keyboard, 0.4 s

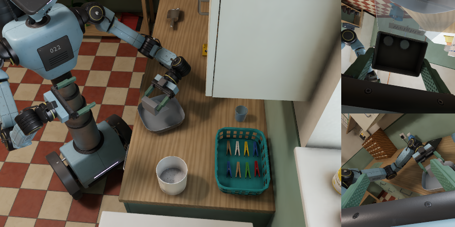R -357 860 795, 73 7 68, 61 40 -69, 110. L -128 1065 909, -63 35 -69, 74 0 -68, 79. Camera 1207, -3 78 62, 100 4 0

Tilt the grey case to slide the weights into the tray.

L> r1 s1 k11 j10 x3
